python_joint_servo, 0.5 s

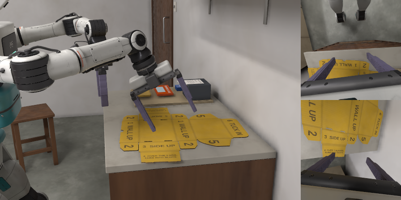R joints 92 43 -85 78 -107 77 -46, 656 -300 971, 43 -6 -90, 89 -12 44, 128. L joints 99 10 -91 85 -82 90 -101, 452 -18 963, 2 -2 -100, -6 100 -2, 128. Torso joints 335. Base. Camera 433 -1237 1337, 15 94 -31, 99 -17 -2
right.servo_j([1.604, 0.756, -1.481, 1.365, -1.876, 1.352, -0.809])
right.gripper.move(0.128)
left.servo_j([1.735, 0.169, -1.585, 1.491, -1.425, 1.572, -1.757])
left.gripper.move(0.128)
torso.move(0.335)
base.move(0.000, 0.000, 0.000)

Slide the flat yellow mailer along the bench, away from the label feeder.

right.servo_j([1.572, 0.721, -1.491, 1.292, -1.892, 1.308, -0.838])
right.gripper.move(0.045)
left.servo_j([1.699, 0.295, -1.599, 1.455, -1.537, 1.431, -1.583])
left.gripper.move(0.048)
